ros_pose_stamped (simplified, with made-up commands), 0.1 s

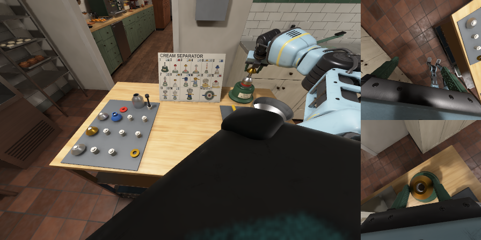R 407 -849 1040, 21 -46 -86, -90 -43 1, 59. L 472 410 1160, 0 0 -100, 0 -100 0, 110. Base. Head -40 48. Camera 137 -51 1380, 51 -43 -74, -64 -77 0
right_pose: {position: {x: 0.4066, y: -0.8487, z: 1.0402}, orientation: {x: 0.819, y: -0.512, z: 0.217, w: 0.145}}
right_gripper: {position: 0.0586}
left_pose: {position: {x: 0.4725, y: 0.4103, z: 1.1604}, orientation: {x: -1.000, y: 0.000, z: 0.000, w: 0.000}}
left_gripper: {position: 0.1100}
base: {forward: 0.0000, left: 0.0000, turn_left: 0.000}
head: {pan: -0.698, tilt: 0.836}

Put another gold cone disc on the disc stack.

right_pose: {position: {x: 0.4059, y: -0.8481, z: 1.0342}, orientation: {x: 0.818, y: -0.512, z: 0.217, w: 0.145}}
right_gripper: {position: 0.0537}
left_pose: {position: {x: 0.4726, y: 0.4105, z: 1.1604}, orientation: {x: -1.000, y: 0.000, z: 0.000, w: 0.000}}
base: {forward: 0.0001, left: 0.0000, turn_left: 0.000}
